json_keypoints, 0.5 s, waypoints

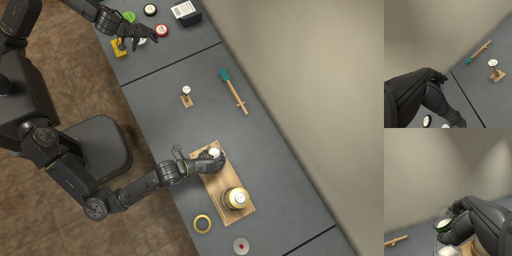R 620 -517 1061, 66 36 -66, 65 -71 27, 42, tips 11 13 104, 17 67 105, 3 68 105, -11 67 102, -23 64 92. L 569 -11 1110, 0 0 -100, -100 0 0, 81, tips 13 10 103, 18 -89 104, 3 -90 105, -11 -90 102, -24 -88 86. Base. Camera 460 -644 2009, 13 25 -96, 89 -45 0
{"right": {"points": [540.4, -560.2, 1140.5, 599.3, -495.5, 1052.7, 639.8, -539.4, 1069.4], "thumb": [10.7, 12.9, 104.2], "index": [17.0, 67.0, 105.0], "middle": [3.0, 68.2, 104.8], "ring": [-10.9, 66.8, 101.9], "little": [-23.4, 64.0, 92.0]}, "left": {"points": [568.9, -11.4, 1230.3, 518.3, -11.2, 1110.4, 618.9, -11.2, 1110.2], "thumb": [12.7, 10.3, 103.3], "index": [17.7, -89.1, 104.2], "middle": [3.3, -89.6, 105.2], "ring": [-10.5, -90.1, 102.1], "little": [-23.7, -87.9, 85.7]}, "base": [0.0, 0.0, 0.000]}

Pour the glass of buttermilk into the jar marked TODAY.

{"right": {"points": [534.8, -613.7, 1100.9, 602.2, -567.5, 1010.0, 630.5, -601.6, 1025.8], "thumb": [12.4, 39.9, 97.2], "index": [16.8, 51.6, 102.3], "middle": [3.4, 58.6, 102.8], "ring": [-10.4, 62.7, 101.4], "little": [-23.3, 63.8, 92.0]}, "left": {"points": [568.9, -11.6, 1230.2, 518.3, -11.2, 1110.4, 618.9, -11.2, 1110.1]}, "base": [0.0, -0.1, 0.000]}
